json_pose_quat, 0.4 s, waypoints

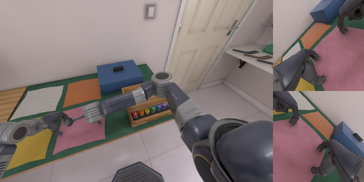R 457 102 26, 0 0 -100, 99 17 0, 61, tips 15 9 124, 24 85 126, 6 85 125, -10 40 66, -21 39 59. L 461 291 24, 0 -1 -100, -98 22 0, 61, tips 15 -9 124, 23 -84 126, 6 -85 125, -10 -40 66, -21 -39 60. Base. Camera 110 -23 557, 66 -21 -72, -31 -95 0
{"right": {"position": [0.457, 0.102, 0.026], "rotation": [0.001, -0.645, -0.764, -0.001], "gripper": 0.061, "thumb": [0.015, 0.009, 0.124], "index": [0.024, 0.085, 0.126], "middle": [0.006, 0.085, 0.125], "ring": [-0.010, 0.040, 0.066], "little": [-0.021, 0.039, 0.059]}, "left": {"position": [0.461, 0.291, 0.024], "rotation": [0.003, 0.625, -0.780, 0.001], "gripper": 0.061, "thumb": [0.015, -0.009, 0.124], "index": [0.023, -0.084, 0.126], "middle": [0.006, -0.085, 0.125], "ring": [-0.010, -0.040, 0.066], "little": [-0.021, -0.039, 0.060]}, "base": [0.000, 0.000, 0.000]}

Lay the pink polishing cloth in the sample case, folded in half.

{"right": {"position": [0.456, 0.103, 0.016], "rotation": [0.000, -0.645, -0.764, -0.001], "little": [-0.021, 0.040, 0.059]}, "left": {"position": [0.461, 0.289, 0.018], "gripper": 0.060}}
